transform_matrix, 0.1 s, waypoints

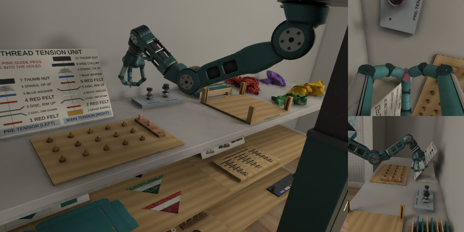R 671 167 125, 14 4 -99, -92 37 -11, 10, tips 0 -13 135, 12 7 136, -11 6 136. Base. Camera -267 725 431, 69 -62 -37, -63 -77 9
matrix: -0.358 -0.924 0.136 0.671 -0.930 0.366 0.041 0.167 -0.088 -0.112 -0.990 0.125; gripper: 0.010; thumb: 0.000 -0.013 0.135; index: 0.012 0.007 0.136; middle: -0.011 0.006 0.136
base: 0.000 0.000 0.000

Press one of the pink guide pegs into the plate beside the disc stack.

matrix: -0.569 -0.813 0.125 0.736 -0.817 0.576 0.022 0.093 -0.090 -0.089 -0.992 0.125; gripper: 0.000; thumb: 0.000 -0.005 0.130; index: -0.001 -0.001 0.127; middle: 0.002 0.000 0.127
